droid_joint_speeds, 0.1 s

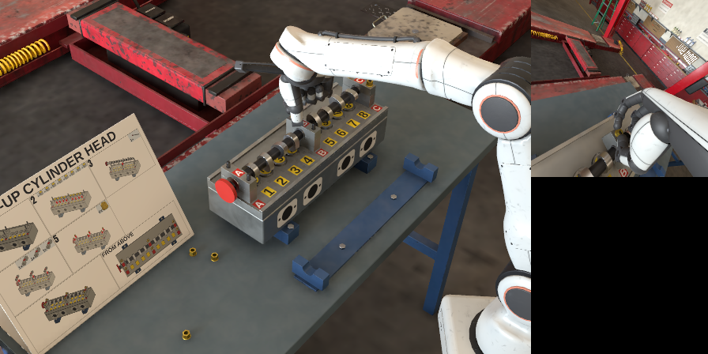R joints 36 15 93 -57 69 59, 499 -447 187, 0 0 -100, -12 -99 0, 0, tips 14 53 155, 35 76 156, 9 63 100, -14 60 89, -31 58 80. Torso joints 416. Base. Camera 478 805 1178, 5 -73 -68, -100 -7 0

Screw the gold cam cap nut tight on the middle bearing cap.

[0.00, 0.00, 0.00, 0.00, 0.00, 0.00, 1.00, 0.012, 0.000, 0.002, -0.024, 0.011, -0.002, 0.000, 0.000, 0.000, 0.000, 0.000, 0.000, 0.000, 0.000, 0.000, 0.000, 0.000, 0.000, 0.00]
